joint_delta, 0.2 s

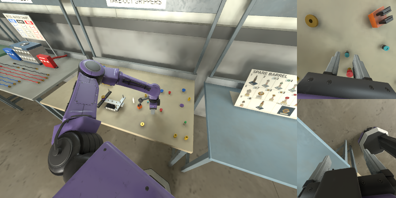R joints 145 106 53 126 32 143 -108, 351 -430 222, 0 0 -100, -97 25 0, 94. L joints 111 47 43 101 -61 -68 5, 497 263 45, 0 0 -100, 85 53 -1, 37. Torso joints 735. Base. Head 34 48. Camera 115 44 669, 55 37 -75, 56 -83 0

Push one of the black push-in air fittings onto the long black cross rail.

R500500499500500499501500 L483498505491490507497500 B500500500
